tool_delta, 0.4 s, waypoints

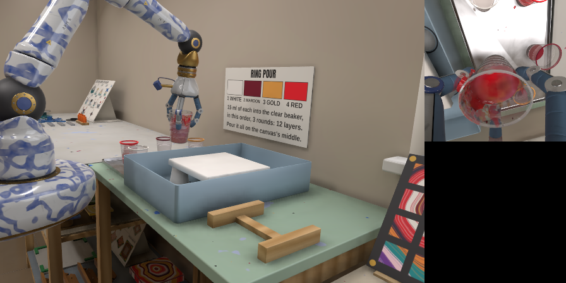R -94 139 1058, -9 99 9, 12 -8 99, 60, tips 0 -40 147, 35 20 146, -28 17 146. Base. Camera 290, 1 18 98, 100 -4 0

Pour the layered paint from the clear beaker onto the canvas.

R454437470479524516485t500515497i482490495m515490495 B500500500
